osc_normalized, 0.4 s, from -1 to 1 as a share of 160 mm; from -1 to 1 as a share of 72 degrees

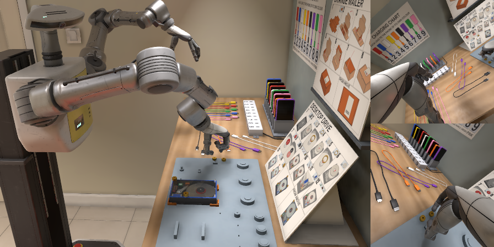R 605 63 48, 2 2 -100, 88 48 3, 13, tips 16 31 122, 18 72 124, 7 47 80, -11 43 71. L 451 419 336, 0 0 -100, -100 0 0, 104, tips 9 10 133, 25 -112 135, 6 -113 135, -11 -113 131. Base. Camera 605 -1133 662, -9 92 -38, 100 9 -2

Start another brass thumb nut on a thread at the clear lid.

[-0.037, 0.042, -0.104, -0.007, 0.003, 0.007, 0.79, 0.000, -0.005, 0.000, 0.000, -0.001, 0.000, 0.001, -0.001, 0.004, 0.006, 0.000, -0.001, 0.000, 0.000, 0.000, 0.000, 0.000, 0.000, -1.00, 0.000, 0.000, 0.000, 0.000, 0.000, 0.000, 0.000, 0.000, 0.000, 0.000, 0.000, 0.000, 0.000, 0.000, 0.000]
